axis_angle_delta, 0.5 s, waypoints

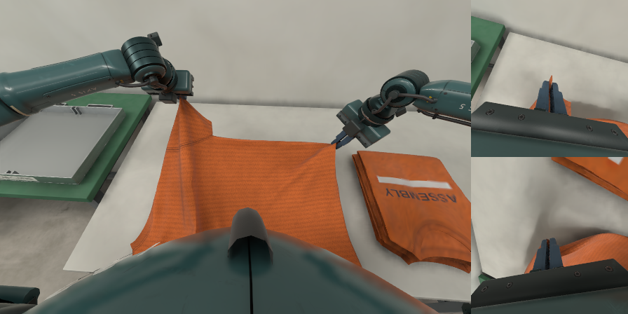R 519 -274 970, 20 19 -96, -80 -54 -27, 4. L 595 187 1066, 66 0 -75, 0 -100 0, 5. Base. Head 3 50. Camera 106 4 1380, 64 3 -77, 5 -100 0

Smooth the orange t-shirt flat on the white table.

right position: 3.6 2.5 5.2; rotation: 0.03 -1.00 -0.08 6.5; gripper: 0.1
left position: 3.1 2.7 6.0; rotation: -0.02 -1.00 0.04 5.7; gripper: 0.7
head: 0.0 -0.2
